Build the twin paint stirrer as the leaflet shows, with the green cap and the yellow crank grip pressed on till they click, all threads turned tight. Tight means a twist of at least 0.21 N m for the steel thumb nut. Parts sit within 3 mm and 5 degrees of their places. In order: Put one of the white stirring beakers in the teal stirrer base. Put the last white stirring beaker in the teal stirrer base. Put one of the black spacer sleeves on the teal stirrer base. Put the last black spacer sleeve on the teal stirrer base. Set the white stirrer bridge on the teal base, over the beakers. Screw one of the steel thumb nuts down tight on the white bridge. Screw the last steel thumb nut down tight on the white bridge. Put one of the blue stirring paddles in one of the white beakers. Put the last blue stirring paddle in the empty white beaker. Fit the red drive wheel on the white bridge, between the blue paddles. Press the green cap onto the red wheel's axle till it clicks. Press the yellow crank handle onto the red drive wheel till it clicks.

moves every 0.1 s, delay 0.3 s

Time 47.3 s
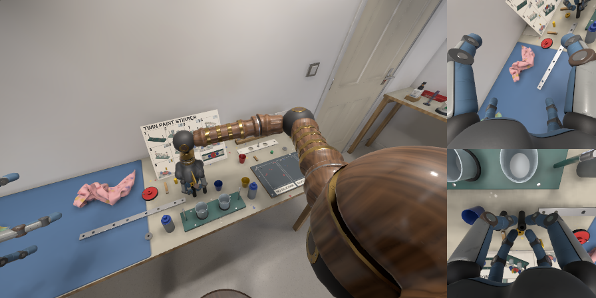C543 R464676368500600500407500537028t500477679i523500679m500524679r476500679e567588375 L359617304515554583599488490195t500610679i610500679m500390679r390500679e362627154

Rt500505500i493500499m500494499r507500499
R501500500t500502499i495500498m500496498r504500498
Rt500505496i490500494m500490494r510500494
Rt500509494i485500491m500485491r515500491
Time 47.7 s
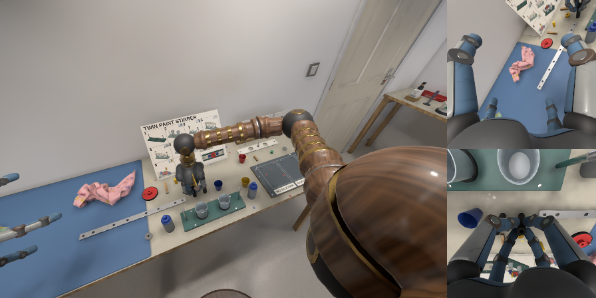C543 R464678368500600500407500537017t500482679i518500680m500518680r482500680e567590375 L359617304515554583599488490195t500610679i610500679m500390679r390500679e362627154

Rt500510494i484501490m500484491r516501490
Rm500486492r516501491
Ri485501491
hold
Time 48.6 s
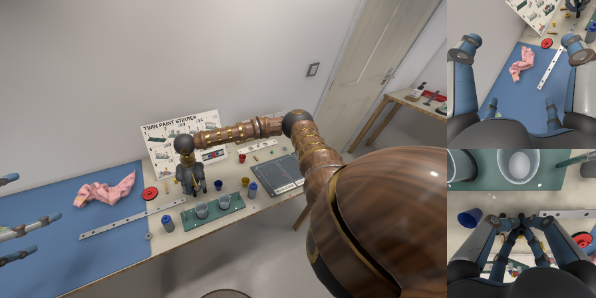C543 R464678368500600500407500537015t500483678i517500679m500517679r483500679e567590375 L359617304515554583599488490195t500610679i610500679m500390679r390500679e362627154

R500451486506500507500
R499454478507500507500
R498461469505500505500
R496468462502500502500
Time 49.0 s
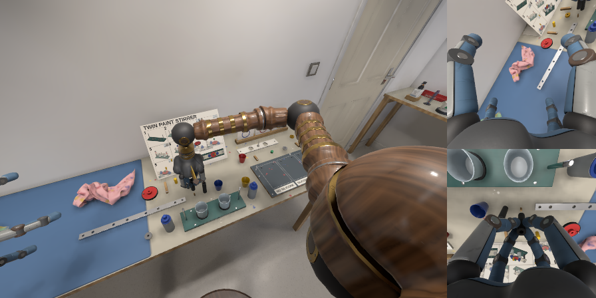C543 R464661367496600504407495537015t500483678i517500679m500517679r483500679e570580375 L359616304515554583599488490195t500610679i610500679m500390679r390500679e362627154

R494477456e480487505
R493485454e473489505
R494495459495500495500
R495504467491500491500
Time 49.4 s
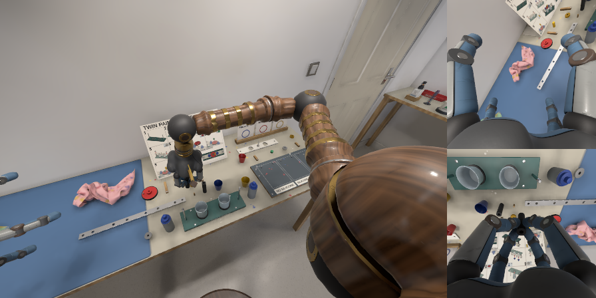C543 R462643355489599512408485537015t500483678i517500679m500517679r483500679e570572376 L358616304515554583599488490195t500610679i610500679m500390679r390500679e361626154

R497511480491500492500
R500514492494500495500
R501509498
hold
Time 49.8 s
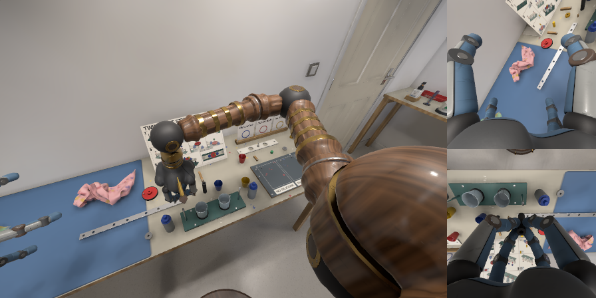C543 R459641337495600506408493537015t500483678i517500679m500517679r483500679e557571378 L358617304515554583599488490195t500610679i610500679m500390679r390500679e362627155

hold
hold
R501500500
hold
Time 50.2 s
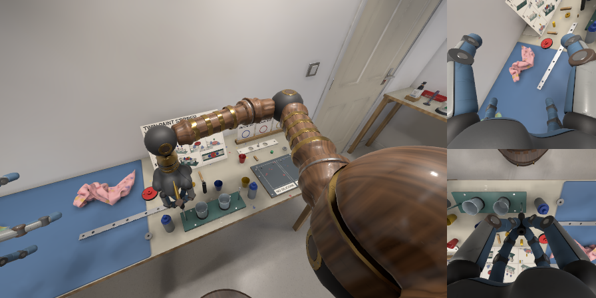C543 R459645335500600500407500538015t500483678i517500679m500517679r483500679e554574378 L359617304515554583599488490195t500610679i610500679m500390679r390500679e362627154

hold
hold
R502505499499500500500
R501511498
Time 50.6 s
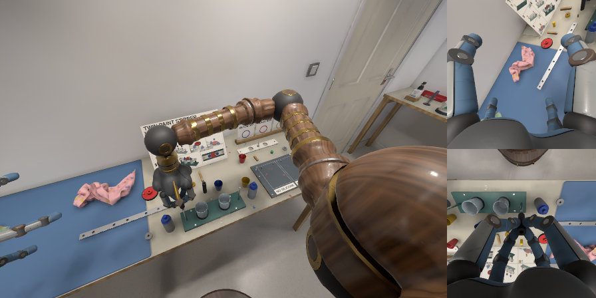C543 R459645335500600500407500538015t500483678i517500679m500517679r483500679e554574378 L359617304515554583599488490195t500610679i610500679m500390679r390500679e362627154

R501512499
R502512499
R502520499e499509499
R502529499
R501532500500500500500
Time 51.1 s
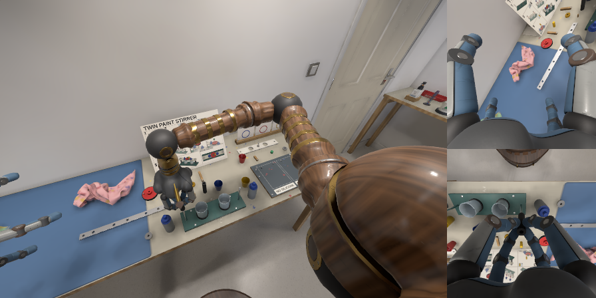C543 R459649335500600499407500538015t500483678i517500679m500517679r483500679e554577378 L359617304515554583599488490195t500610679i610500679m500390679r390500679e362627154

R501533500
R501532499
R501530499e499514498
R502521499e500508499
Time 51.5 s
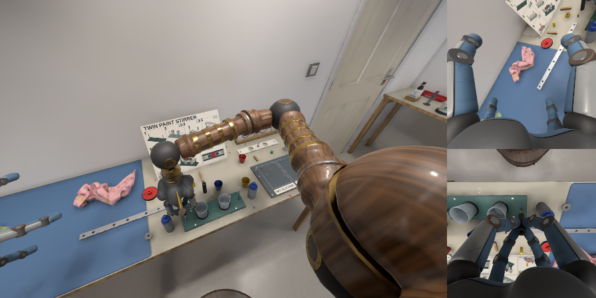C543 R459661335500600499407501538015t500483678i517500679m500517679r483500679e554583377 L359617304515554583599488490195t500610679i610500679m500390679r390500679e362627154

R502510499e500506499
R501503499
hold
hold
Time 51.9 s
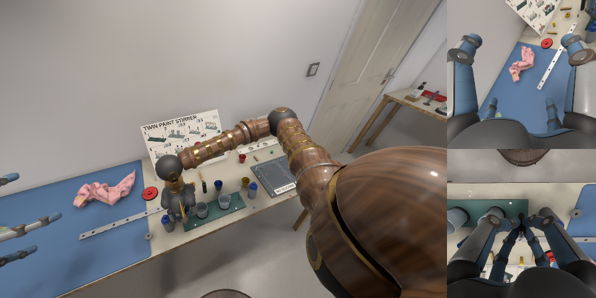C543 R459673334500600499407501538015t500483678i517500679m500517679r483500679e553589376 L359617304515554583599488490195t500610679i610500679m500390679r390500679e362627154

R501500499t500507496i489500494m500489494r512501494
Rt500502499i496500498m500496498r504500498
Rt500499500i501500500m500501500r499500500
Rt500499500i501500500m500501500r499500500
Rt500498500i502500500m500502500r499500500
Rt500498500i502500500m500502500r498500500
R502500500t500494500i506500500m500506500r494500499
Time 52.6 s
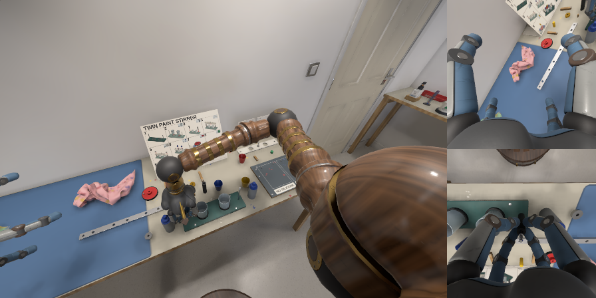C543 R459674334500600500407500538018t500481679i518500679m500519679r481500679e553590376 L359617304515554583599488490195t500610679i610500679m500390679r390500679e362627154

Rt500493500i508500500m500507500r491500499
Rm500506500r493500500
Rr497500500
R501492500t500496500i505500500m500505500r497500500
R501479500t500496500r497500500
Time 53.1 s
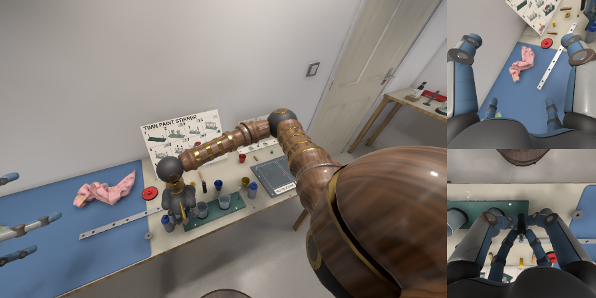C543 R459674334500600499407500538031t500475679i524500679m500525679r474500678e554590376 L359617304515554583599488490195t500610679i610500679m500390679r390500679e362627154

R500467502502499503500
R498459505506498507500
R494459513509498509500e511475503
R488466522509497510500e508477501
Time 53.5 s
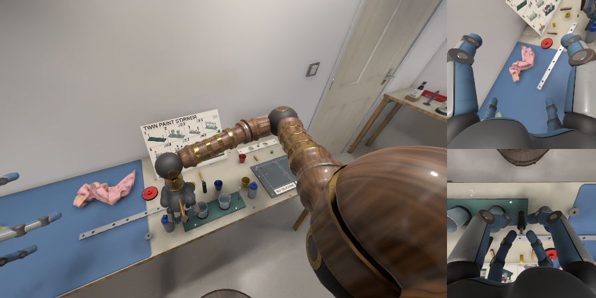C543 R459668335500600500407500537040t500470678i529500679m500530679r470500679e554588376 L359617304515554583599488490195t500610679i610500679m500390679r390500679e362627154

R482476530509496509500e508485501
R479487535508496508500e505494500
R482498531507496507500e503500499
R489505521506497506500
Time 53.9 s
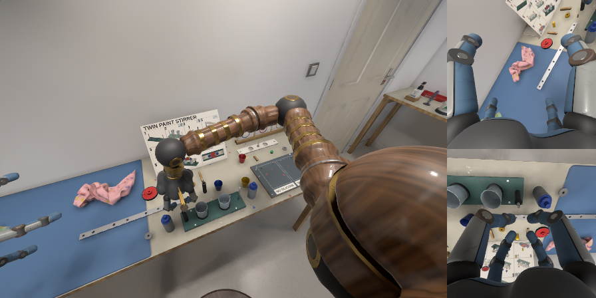C543 R454652343486598512407483532041t500469679i530500679m500530679r470500679e558578378 L359617304515553583599488490195t500610679i610500679m500390679r390500679e362627155

R495507511504498504500
hold
hold
R501500499501500500500
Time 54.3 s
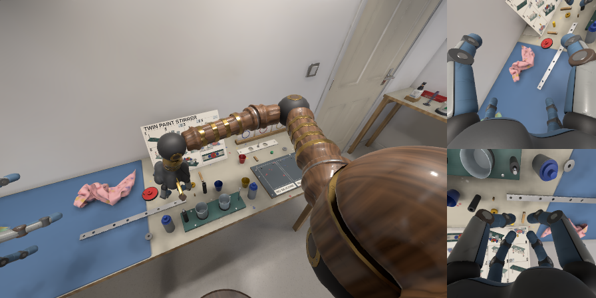C543 R446653355477595520408472526041t500469679i530500679m500530679r470500679e560578377 L359618304515554583599488490195t500610679i610500679m500390679r390500679e362627154

hold
hold
R502499500 B501496497
B504483489
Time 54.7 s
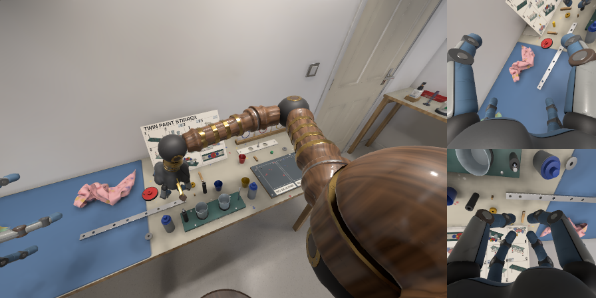C543 R446653355476595521408471525041t500469679i530500679m500530679r470500679e560579377 L359617304515554583599488490195t500610679i610500679m500390679r390500679e362627154

B507468479
B508458473
B508458472
B507467478
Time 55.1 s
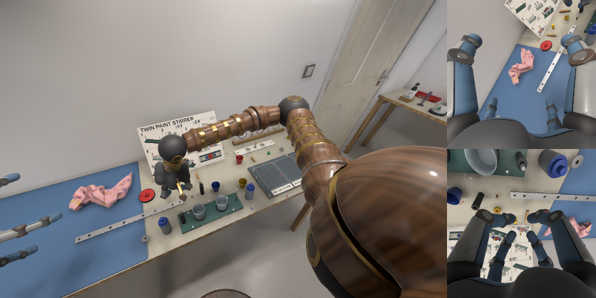C543 R447653356476595522407471524041t500469679i530500679m500530679r470500679e560579378 L359618305516553583599487490195t500610679i610500679m500390679r390500679e364627154

B504483488
hold
hold
hold
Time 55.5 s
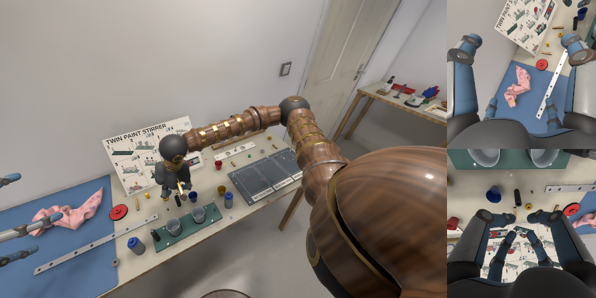C543 R446653355475595521408470525041t500469679i530500679m500530679r470500679e559579375 L358617304515554583599489490195t500610679i610500679m500390679r390500679e360627152

hold
hold
hold
hold
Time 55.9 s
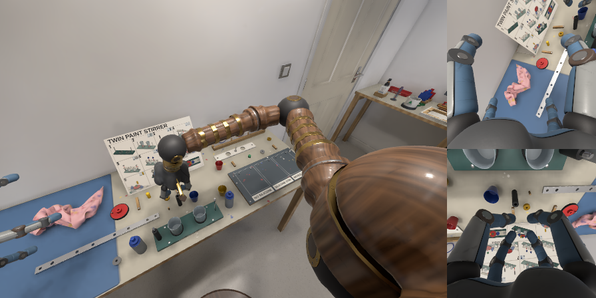C543 R446653355476595522407471524041t500469679i530500679m500530679r470500679e561579378 L359618305515553583599488490195t500610679i610500679m500390679r390500679e364628155

hold
hold
R500497500496500495500
R501495501492500491500
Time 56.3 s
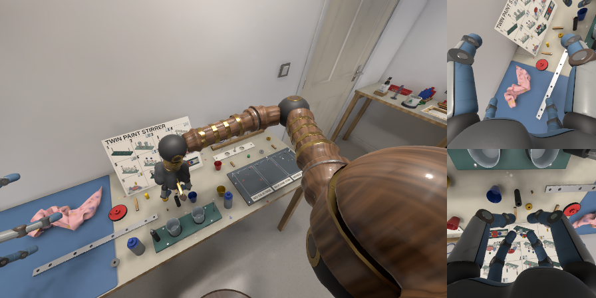C543 R446653355476595521408471525041t500469679i530500679m500530679r470500679e560579377 L359617304515554583599488490195t500610679i610500679m500390679r390500679e362627154

R500501502489500488500
R500511501489500487500
R499524500490500489500
R500532500493500492500e482515499
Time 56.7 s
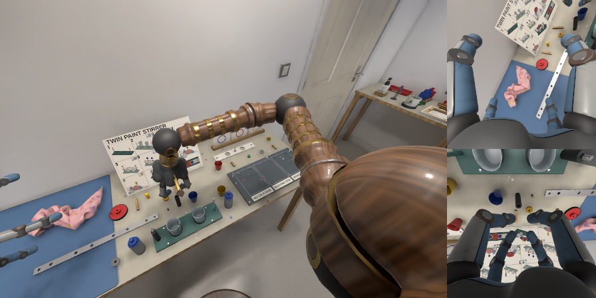C543 R446652355485598514405481526041t500469679i530500679m500530679r470500679e557577378 L359617304515554583599488490195t500610679i610500679m500390679r390500679e362627154

R501530500496500496500e491513499
R502521500
R502510500
hold
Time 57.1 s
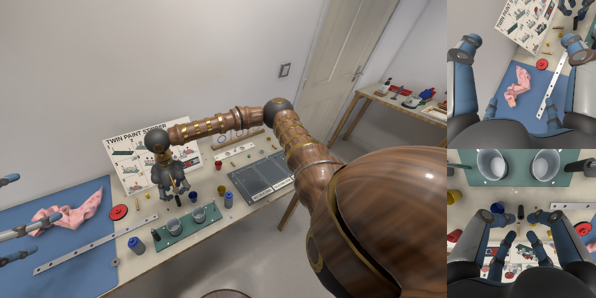C543 R446664355500600500404500528041t500469679i530500679m500530679r470500679e548581378 L359618304515554583599488490195t500610679i610500679m500390679r390500679e363627154

hold
hold
hold
hold
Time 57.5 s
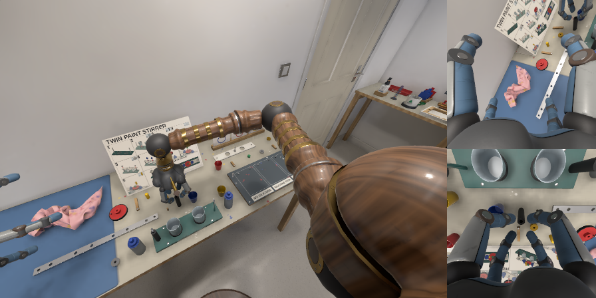C543 R446668355500600500404500528041t500469679i530500679m500530679r470500679e547584377 L359617304515554583599488490195t500610679i610500679m500390679r390500679e362627154

hold
R502500499
R502501499t500502500i497500500m500497500r503500500
R501507500t500504500i495500500m500495500r505500500
R501513500t500504500m500495500
R502517500t500504500i495500500m500495500r505500500
R502518500t500504500i495500500m500495500r505500500
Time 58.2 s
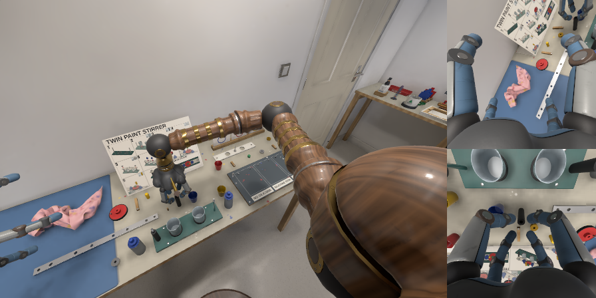C543 R446668355500600500404500528041t500470679i530500679m500530679r470500679e548584377 L359617304515554583599488490195t500610679i610500679m500390679r390500679e362627154

R502515500t500504500i495500500m500495500r505500500
R501510499t500504501i494500500m500494500r505500500
R501505499t500504501i494500500m500494500r506500500
Rt500505500i494500500m500494500r506500500
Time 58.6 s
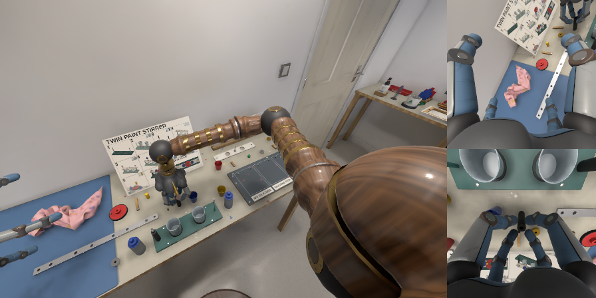C543 R446676355500600500404500528028t500476679i523500679m500523679r477500679e548588377 L359617304515554583599488490195t500610679i610500679m500390679r390500679e362627154

R501500500t500506499i494500499m500494499r506500499
Rt500502499i498500499m500498499r502501499
Rt500504498i492500496m500493496r508501496
Rt500508495i487500492m500487492r513500492
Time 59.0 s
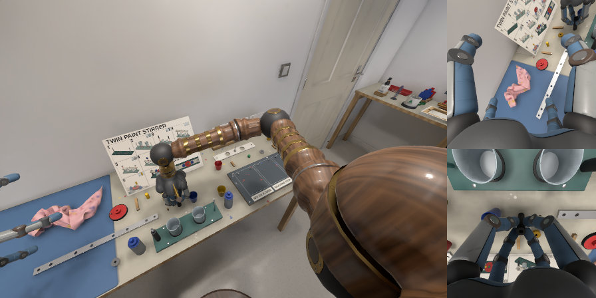C543 R446678355500600500404500528018t500481680i518500680m500518680r481499680e547590376 L359617304515554583599488490195t500610679i610500679m500390679r390500679e362627154

Rt500511494i483501490m500483490r517500490
Rm500484491
hold
Rm500485492
hold
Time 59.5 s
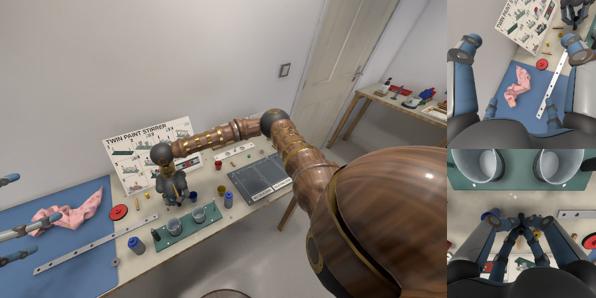C543 R446678355500600500404500528015t500482679i517500679m500516679r483500679e547590376 L359617304515554583599488490195t500610679i610500679m500390679r390500679e362627154

hold
R502486500e500489502
R502471499
R504459498503500502500
R508453497506500505500
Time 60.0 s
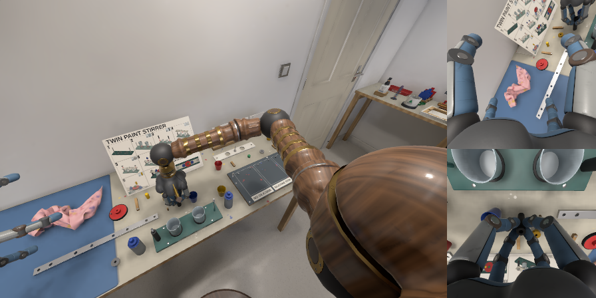C543 R446678355500600500404500528015t500482679i517500679m500516679r483500679e547590376 L359617304515554583599488490195t500610679i610500679m500390679r390500679e362627154

R516452496508500508500e527472502
R525456494509500509500
R534462492507500506500
R540468491504500503500
